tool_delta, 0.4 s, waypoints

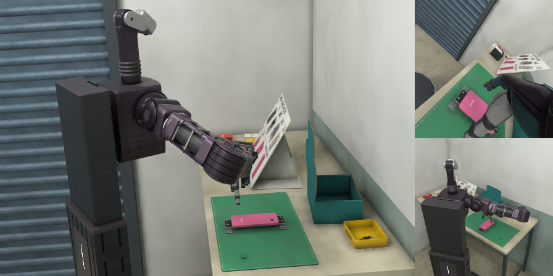R 52 745 1680, 0 100 0, -5 0 100, 81, tips 13 -11 103, 20 90 104, 6 90 105, -9 34 55, -18 33 50. Base. Camera 1681, -2 31 95, 100 5 0

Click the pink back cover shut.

done
